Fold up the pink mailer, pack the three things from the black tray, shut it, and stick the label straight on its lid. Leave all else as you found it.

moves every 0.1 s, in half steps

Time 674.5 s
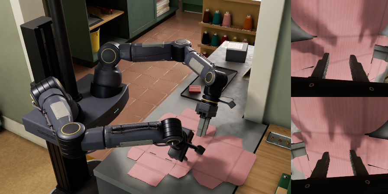C533 R533715480528585544454552428040e438668449 L550714505472586456454448428044e538668604

R474462467463500524500e525432520 L519462537537500476500
R462478460458500527514e520436520 L521478551542500473503
R435486487466500522500e485444503 L485488565532500479500
R407486526480500513500e450452485 L436488574520500487500
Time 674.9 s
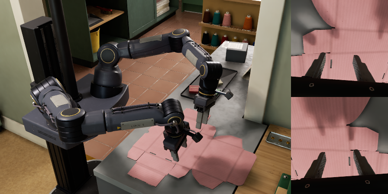C533 R524710475514597521448525419055e439655451 L549710516486597479448475418055e536654602

R388488544487500509500e431454478 L414488584513500491500e492458572
R382492542488500508500e429456482 L413490590513500491500e486458571
R381498536489500509500e429460486 L417498594512500492500e483460570
R382504531489500509500e432464491 L425506594513500494500e480464565
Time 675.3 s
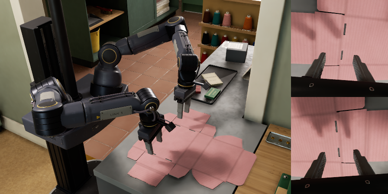C533 R500709483508599512446515417055e424645447 L533709534493599487447485417055e534645617

R384520527489500509500e436470493 L427520594513500494500e480470561
R394532523489500509500e446478494 L435532587513500494500e482480550
R433526514 L457524556
R474510507 L484510522
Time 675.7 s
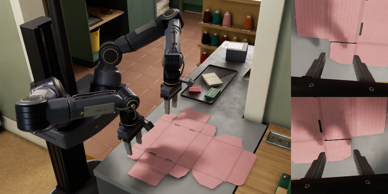C533 R483714487504600506446507416055e413640446 L522714548497600494447493416055e530640628

hold
R498498501
R503498498500500500490 L502498496500500500490
R528500480 L529500482
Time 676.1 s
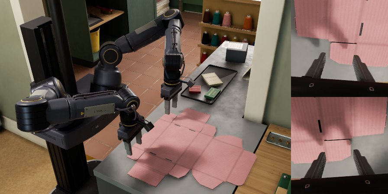C533 R484714486504600506446508416055e413640446 L523714547497600494447493416055e530640628

R558502460 L560502464
R575502450e548528500 L577502453e520530454
R577502446e552532503 L582500450e520532449
R575502447e552530507 L578502452e518530446
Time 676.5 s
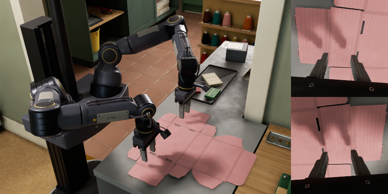C533 R499715476503600507446508416045e422645446 L539714538496600494447493416045e533645620

R575502447e555528512 L578502452e514526444
R576502449e559528514 L578502452e512528440
R574506448e559528517 L577504453e509528437
R568516451e560532519 L572516456e508532438
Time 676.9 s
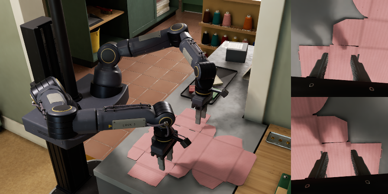C533 R514716465503600507446508416045e433650449 L555716528496600494447493416045e536650608

R558528458e555536519 L562528463e507536441
R535532477 L536532479
R513528491 L513526491
R500514500 L500514500
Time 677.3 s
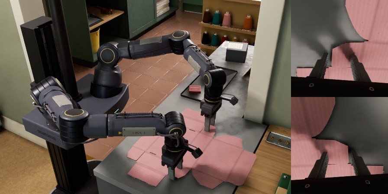C533 R521722460503600507446508416045e441656452 L561722524496600494447493416045e536655601

hold
R503500508 L495500496
R506500513 L491500489
hold
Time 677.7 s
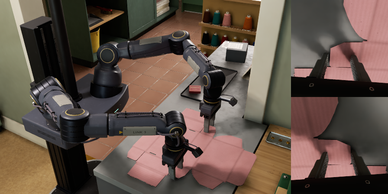C533 R522722461504600506446507416046e441656452 L561722522497600494447493416045e536656600

hold
R499496506 L496496498
R500492507503500498500 L496492498498500501500
R502482506507500496500 L495482496493502504500
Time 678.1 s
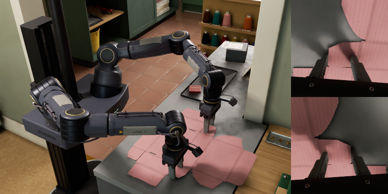C533 R522721462504600507446508416046e441656452 L561721522496600494447493416045e536655599

R503472508512500492500 L494472494488502508500
R506462513519500488500 L492462491481500512500
R507458515522500483500 L491458489476500515500
R506470513517500486500 L492470491480500510500
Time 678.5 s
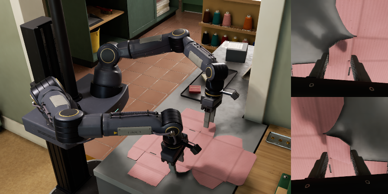C533 R523714463512598518447522418046e438655450 L560714521488598482448478418045e536655603

R503486508 L494486494
hold
hold
R505480516522500486500e485524488 L489480490480500513500e506526517
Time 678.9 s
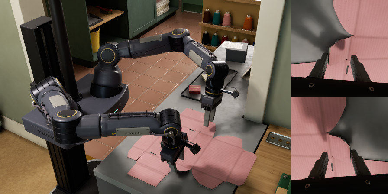C533 R523714463513597521447524419046e436655450 L559714521488597480448476418045e537655605

R511460524540500474500e469544477 L483460480460500526500
R515454531550500468500 L480454472448500534500
R520458535550500468500 L477458467450500532500
R524470537545500471500 L475470464455500529500
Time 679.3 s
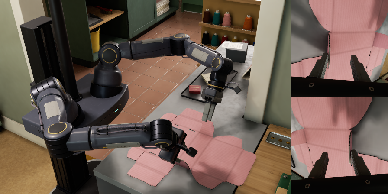C533 R527705470533579551457561433045e430664445 L555705514468580449457440433045e538664613

R524480537539500475500 L473482462461500525500
R522498538525500484500 L473498462475500516500
R521512536513500491500 L476514466488500508500e501538483
R517528534498500501500 L478528469502500499500
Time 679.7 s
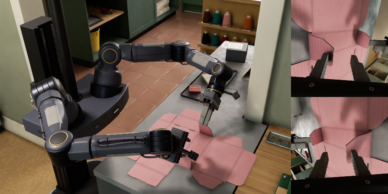C533 R531706477540567563463574444045e430673445 L551706507460568438464427443045e538673613

R516538528488500508500 L482538476511500491500
R511540521480500510500 L485538481517500486500
R505538511479500511495 L492538491520500487495
R500534504481500512500e523492509 L495534496519500488500
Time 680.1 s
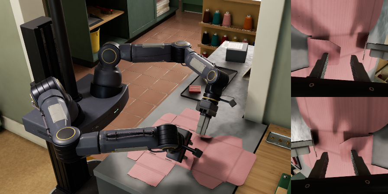C533 R534714481534577553458563435045e434671447 L548714503466578447458437435045e538671608

R498528501483500511500e523498509 L498530501517500489500
R498516501490500506500e514500507 L499516503
R497502499493500504505 L500502504507500496506
R493480493487500509500 L505480511513500491500
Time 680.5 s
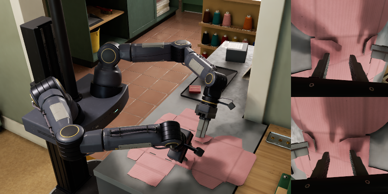C533 R534717480530583548455556431040e437670448 L548717504470583453455444430040e538669605

R485462481473500517500 L512462523527500483500
R473462465463500524500 L522462538537500476500e490430473
R459480458460500526500 L523478554540500474500e490442478
R434488486468500521500 L484488567532500479500e492450517
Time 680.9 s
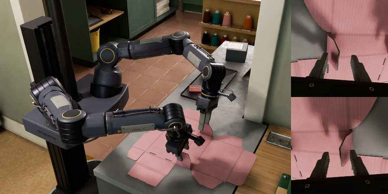C533 R528711473516595525448530420045e440657451 L553711512484596475448471420045e537657601

R406486525480500513500 L437486576520500487500e493450552
R386486545487500509500 L413488587515500490500e490452573
R383490540488500508500 L414490588512500492500e486456571
R380498535489500509500 L420498594513500494500e482458571
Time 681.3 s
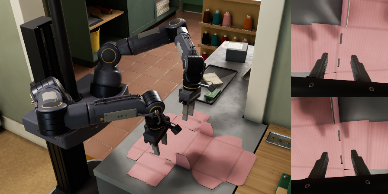C533 R505709481510598515447518417045e427646448 L537709529492599485447483417045e534646614

R379504530489500509500e428462492 L423504599513500494500e478458569
R383520525488500510500e435470494 L427520597513500494500e478468562
R393532522488500508500e446478497 L436532589513500494500e480478551
R432526516494500506500 L460526556
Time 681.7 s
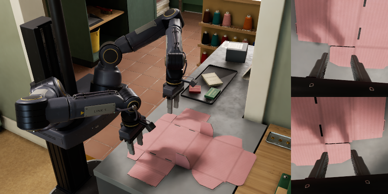C533 R483714485505600506446508416045e413639447 L523714548497600494446493416045e530639627

L482510521
R498500501 L497500502500500500500
hold
L498498501
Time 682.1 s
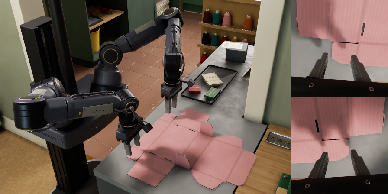C533 R482714486504600507446508416045e412639446 L523714548497600494446493416045e529638628

R498502501 L498502501
R498518501 L498520501
R497536499 L497536499
R497540499 L497540499
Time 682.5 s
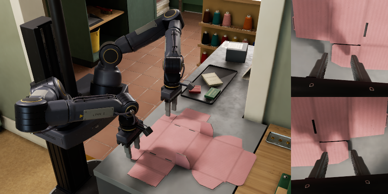C533 R482719485503600507446508416045e413640446 L522719548497600494446493416045e530640628

R498530501 L498530501
R497516502 L497516502
R498506504
R503500508e509508499 L494500494
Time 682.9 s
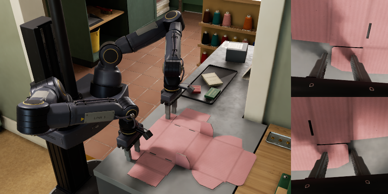C533 R482722485504600506446507416045e414642445 L522722548497600494446493416046e531642627

R506500513e513510499 L491500489
L491500489
hold
R500496504 L495496496
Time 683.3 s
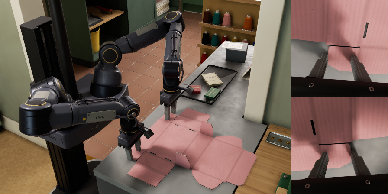C533 R483722487503600506446507416046e415643445 L522722547497600495446494416046e531642625

R502492506502500496500 L495492496497500502500e502510506
R503482505506500494500 L494482494493500504500
R504472509512498492500 L493474493488500508500
R506462513519500488500 L491462489480500513500
